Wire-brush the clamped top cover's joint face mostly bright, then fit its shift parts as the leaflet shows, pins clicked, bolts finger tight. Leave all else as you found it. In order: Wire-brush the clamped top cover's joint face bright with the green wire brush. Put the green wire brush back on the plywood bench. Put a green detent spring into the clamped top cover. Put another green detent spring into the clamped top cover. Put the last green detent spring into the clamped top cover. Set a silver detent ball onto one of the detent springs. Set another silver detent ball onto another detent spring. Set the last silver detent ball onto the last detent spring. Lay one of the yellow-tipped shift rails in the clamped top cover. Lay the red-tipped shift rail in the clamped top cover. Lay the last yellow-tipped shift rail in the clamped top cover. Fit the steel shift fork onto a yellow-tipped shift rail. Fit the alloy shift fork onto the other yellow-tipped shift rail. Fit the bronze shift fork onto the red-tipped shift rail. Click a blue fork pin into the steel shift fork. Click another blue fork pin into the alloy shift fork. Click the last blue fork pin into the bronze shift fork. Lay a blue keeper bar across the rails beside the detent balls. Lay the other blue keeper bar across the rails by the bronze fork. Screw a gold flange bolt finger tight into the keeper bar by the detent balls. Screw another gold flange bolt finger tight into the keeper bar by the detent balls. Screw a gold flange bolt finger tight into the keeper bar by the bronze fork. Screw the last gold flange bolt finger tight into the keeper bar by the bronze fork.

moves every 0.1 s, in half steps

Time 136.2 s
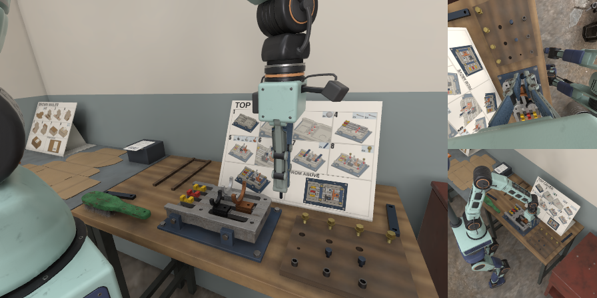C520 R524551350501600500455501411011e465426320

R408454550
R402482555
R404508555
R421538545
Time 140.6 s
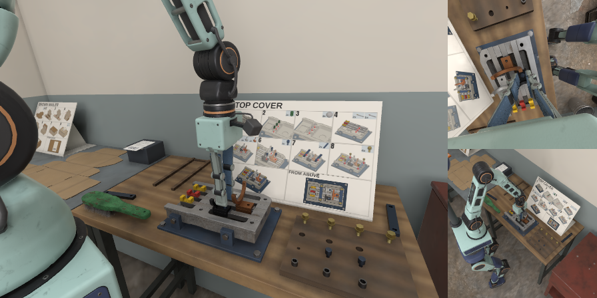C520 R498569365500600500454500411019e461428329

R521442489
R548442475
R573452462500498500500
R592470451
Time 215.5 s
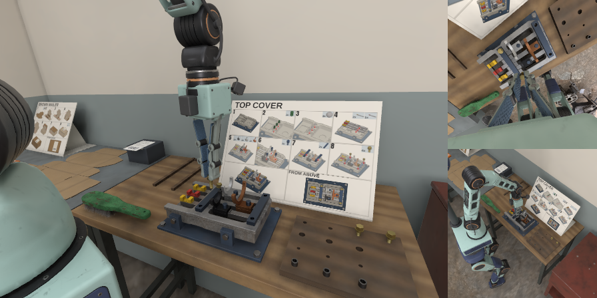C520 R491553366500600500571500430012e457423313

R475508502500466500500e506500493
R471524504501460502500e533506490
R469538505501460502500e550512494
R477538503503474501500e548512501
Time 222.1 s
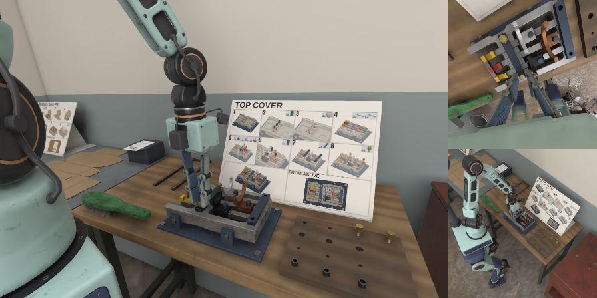C520 R483570367500600500580500440022e442428338

hold
hold
R500500500500454500500
R500500500500406500500
R500500500501388502500
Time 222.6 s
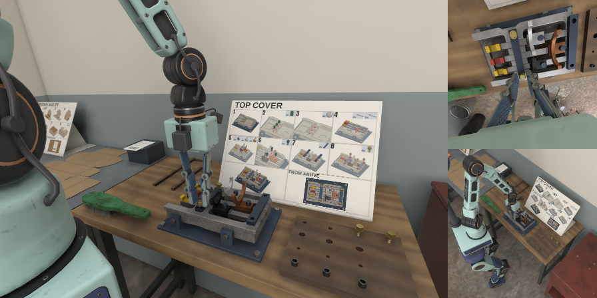C520 R483570367501600500596499472022e444428336

R501500502499388503500
R501500502498384501500
R498500501501386502500
R499500498501386502500
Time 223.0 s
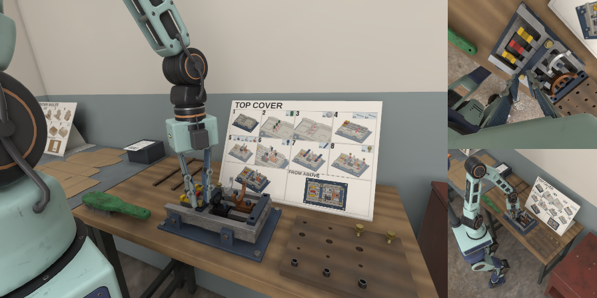C520 R483570367500600500584500554022e449427333

R502500499501384502500
R500500500501386502500
R500500500501386502500
R500500500500386500500
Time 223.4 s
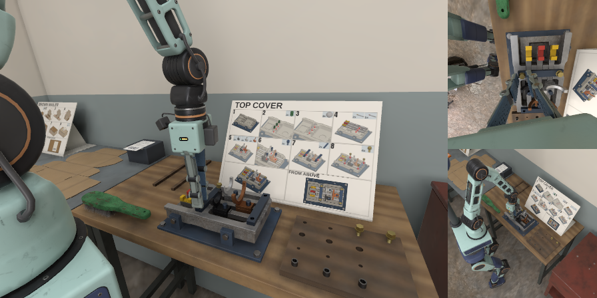C520 R483570367500600500514500599022e453426331

R500500500500384500500
R500500500501384502500
R500500500501386502500
R500500500501384502500
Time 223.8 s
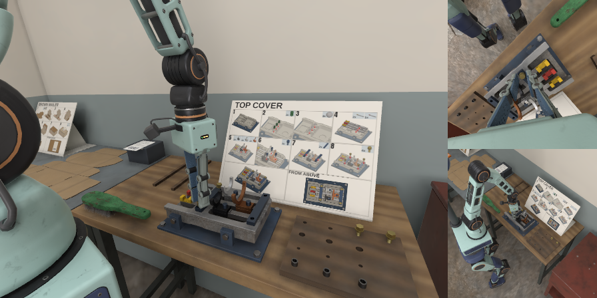C520 R483570367500600500441500581022e457426328

R500500500500386500500
R500500500500386500500
R500500500500384500500
R500500500501384502500
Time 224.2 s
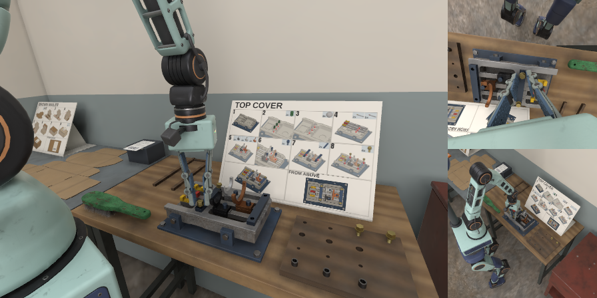C520 R483570367501600500400501496022e460426326

R500500500499386503500
R500500500500388500500
R500500500500386500500
R499500498501386502500
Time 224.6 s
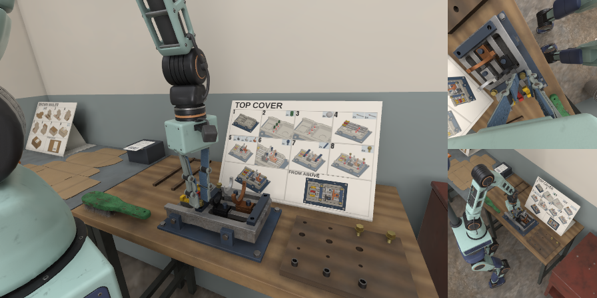C520 R484570367501600500438500421022e465427323

R500500500501386502500
R500500500501386502500
R500500500501384502500
R500500500501384502500
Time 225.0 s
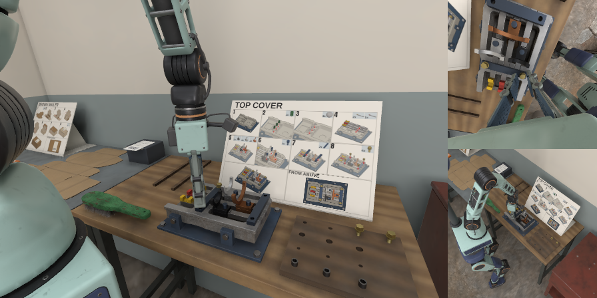C520 R484570367500600500520500402022e470428320

R500500500503386501500
R500500500503386501500
R500500500500392500486
R500502500500434500500
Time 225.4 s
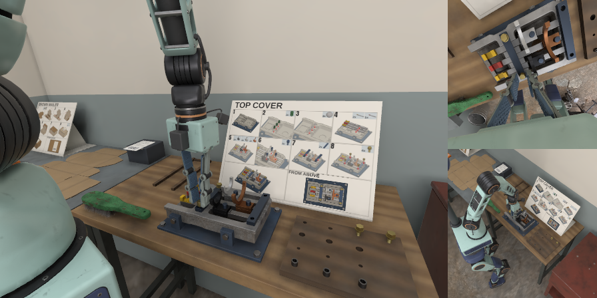C520 R484570367500600500587500450021e475429317

hold
R500500500500496500500
R500500500500508500500
R500500500500550500496
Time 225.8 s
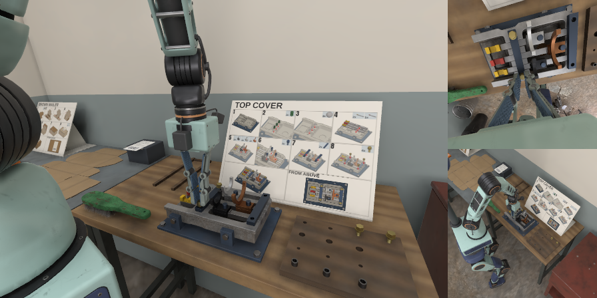C520 R484570367500600500590500457012e476429316

R500500500500592500500
R500500500499610498500
R500500500499614498500
R500500500499614498500
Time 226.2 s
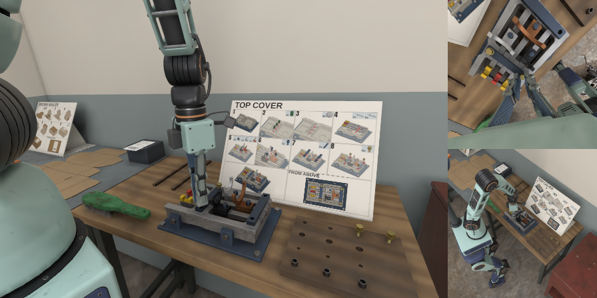C520 R484570367500600500537500407012e471428319

R500500500499616498500
R500500500497614499500
R498500501500614500500
R498500501500614500500
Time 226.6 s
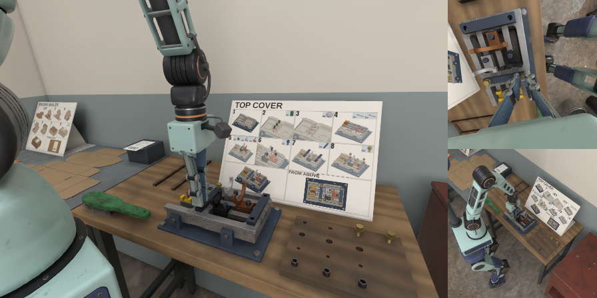C520 R484570367500600500452500412012e466427322

R499500503499612498500
R499500503499614498500
R501500502500616500500
R501500502500614500500
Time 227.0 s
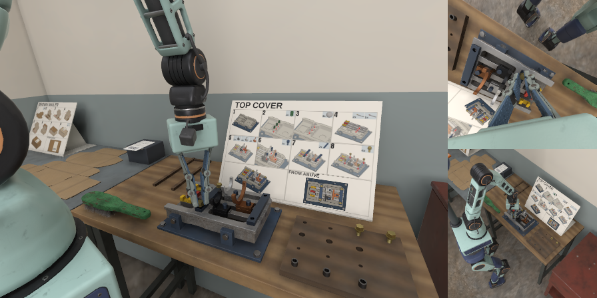C520 R483570367500600500402500479012e462426325

R501500502499614498500
R501500502499614498500
R501500502501614497500
R501500502501614497500
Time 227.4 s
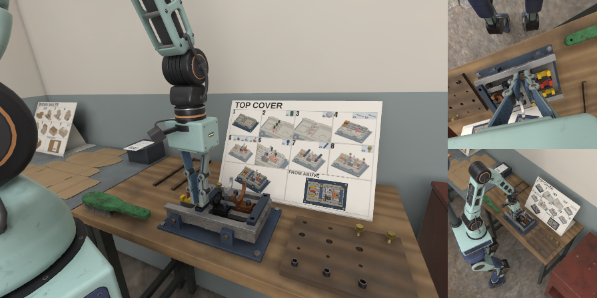C520 R483570367500600499415500552012e458426328

R501500502499614498500
R503500501500614500500
R503500501501614497500
R503500501501614497500
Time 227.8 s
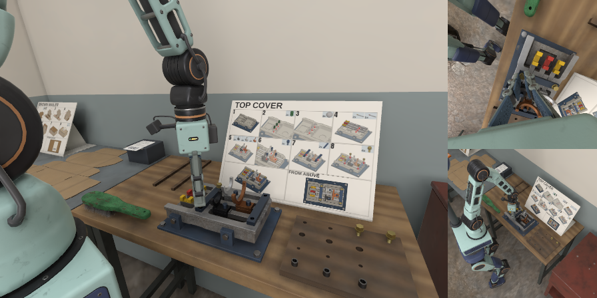C520 R483570367500600500494500600012e454426330

R503500501499616498500
R503500501499614498500
R502500499499614498500
R502500499501614497500
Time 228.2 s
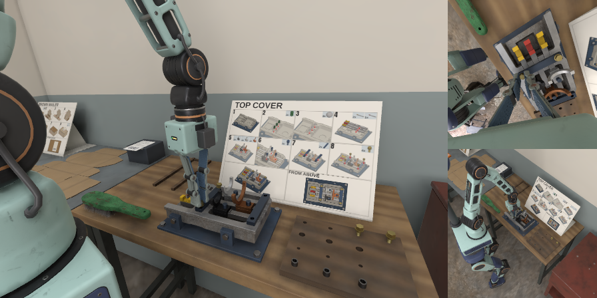C520 R483570367500600500565500576012e450427333

R502500499499612498500
R502500499499614498500
R502500499499614498500
R502500499499616498500
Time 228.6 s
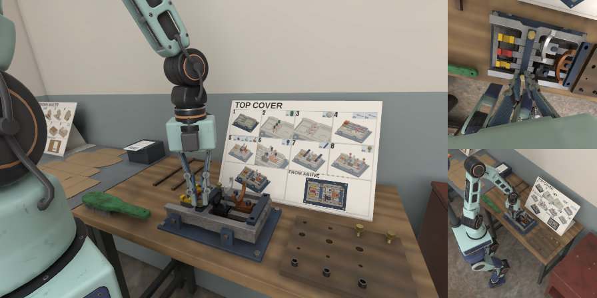C520 R483570367500600500599500490012e446428336

R500500500499606498510
R500500500499564498500
R500500500499524498500
hold
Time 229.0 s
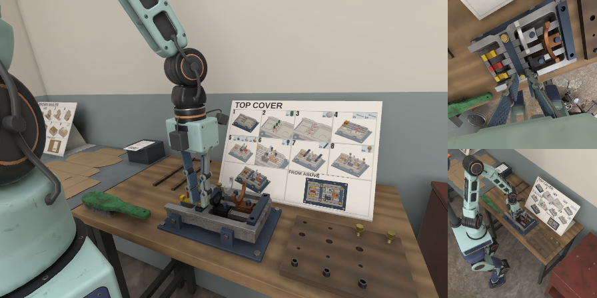C520 R483570367500600500581500442022e442428338

hold
hold
R499500498500452500500
R499500498498406501500
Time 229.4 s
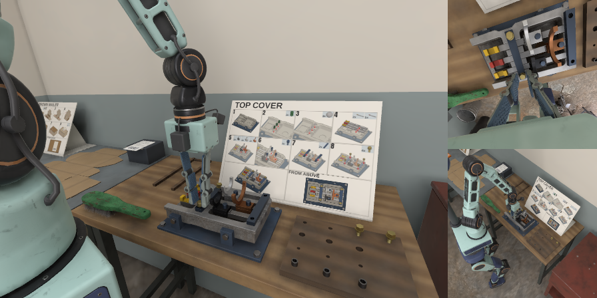C520 R483570367501600500593499463022e443428337

R500500500499388503500
R500500500501388502500
R500500500501386502500
R499500498501388502500
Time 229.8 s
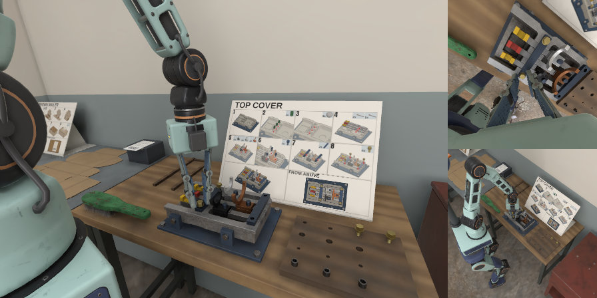C520 R483570367500600500589500546022e448427334

R501500502501386502500
R500500500500386500500
R500500500500386500500
R500500500501386502500
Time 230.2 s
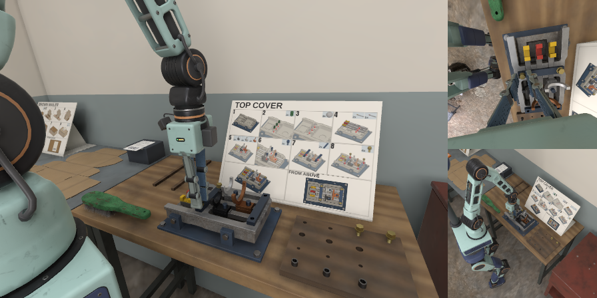C520 R483570367501600500523500597022e452427331

R502500499501388502500
R500500500501388502500
R498500501498386501500
R500500500500388500500
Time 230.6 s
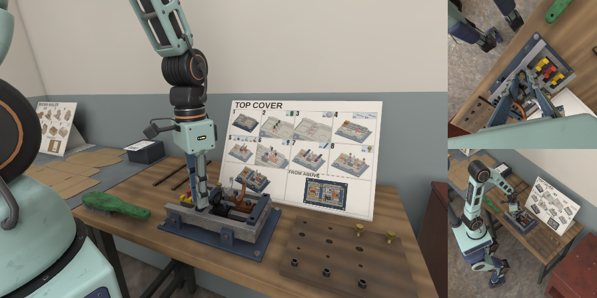C520 R483570367500600500451500587022e456426329

R500500500501388502500
R502500499501386502500
R500500500500386500500
R500500500500388500500
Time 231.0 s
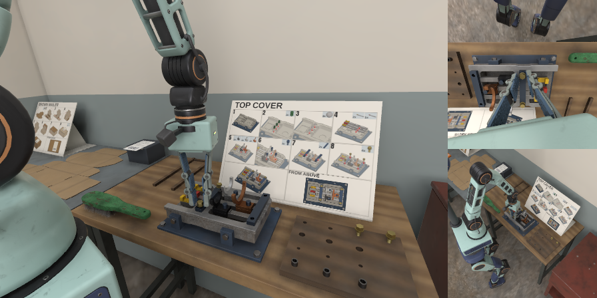C520 R483570367501600500400501509022e460426326

R500500500501386502500
R500500500501388502500
R500500500500386500500
R500500500500386500500
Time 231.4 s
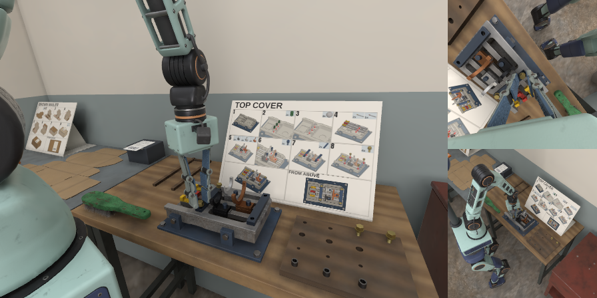C520 R483570367501600500428500431022e464427324

R500500500501386502500
R500500500501386502500
R500500500500388500500
R500500500500388500500
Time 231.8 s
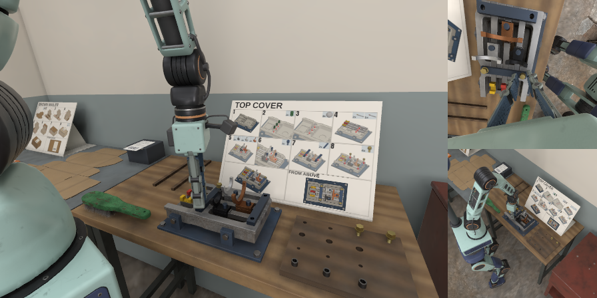C520 R484570367501600500505500400022e469427321

R500500500501388502500
R500500500501386502500
R500500500501386502500e520506487
R500500500501394502486
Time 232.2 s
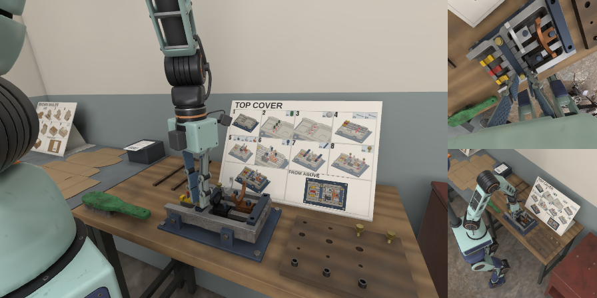C520 R484570367500600499578500438022e474429318

R500500500502436499500
R502500499502478499500
R500500500
R500500500498508501500
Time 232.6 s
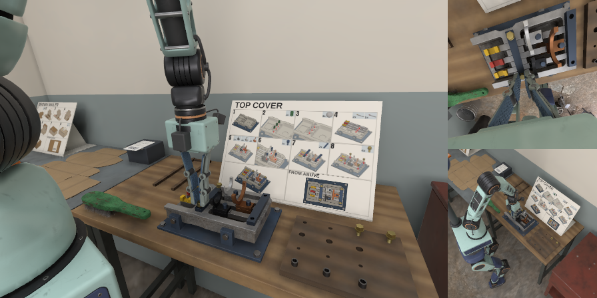C520 R484570367501600500589500454012e475429317

R500500500498548501496
R500500500500592500500
R500500500499612498500
R500500500499614498500
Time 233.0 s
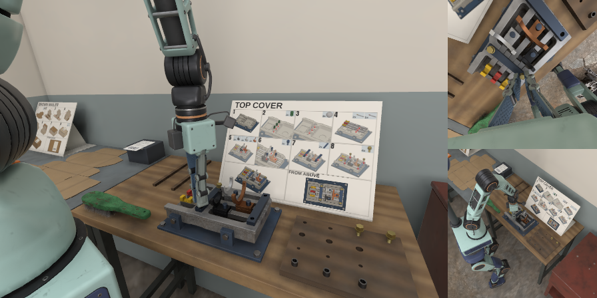C520 R484570367500600500541500409012e472428319

R500502500499616498500
R500502500499614498500
R500500500497614499500
R498500501497614499500
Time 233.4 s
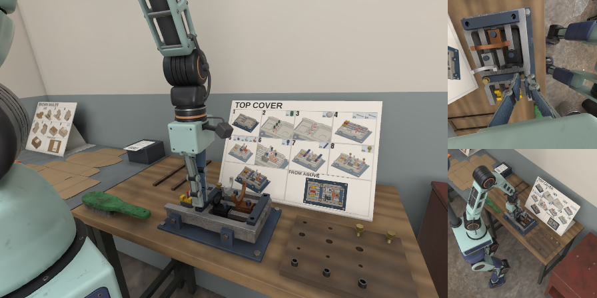C520 R484570367500600500457500410012e466427322

R498500501499614498500
R498502501500612500500
R501502502500616500500
R501502502499614498500
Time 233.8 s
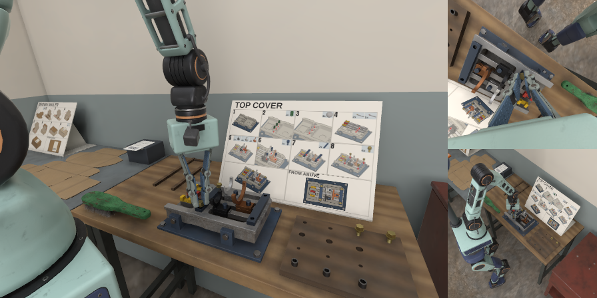C520 R483570367500600500403500474012e462427325

R501502502499616498500
R501502502499614498500
R501502502499616498500
R501502502501614497500
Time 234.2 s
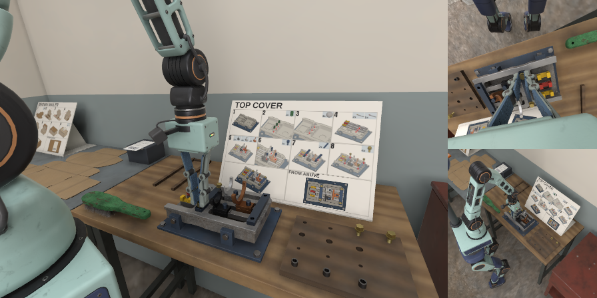C520 R483570367500600499418500557012e458427328

R501500502501614497500
R503500501500614500500
R503500501500614500500
R503500501499614498500
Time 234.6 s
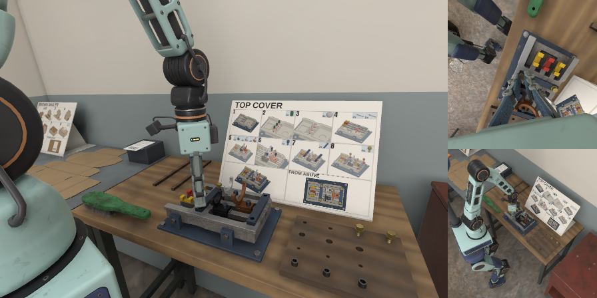C520 R483571367499600500489500599012e455427330

R502500499498614496500
R502500499499614498500
R502500499501614497500
R502500499499614498500
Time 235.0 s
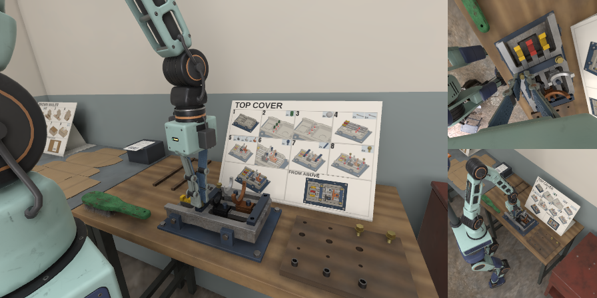C520 R483571367500600500568500573012e451427332

R502500499499614498500
R502500499499614498500
R502500499499616498500
R501500497499614498500
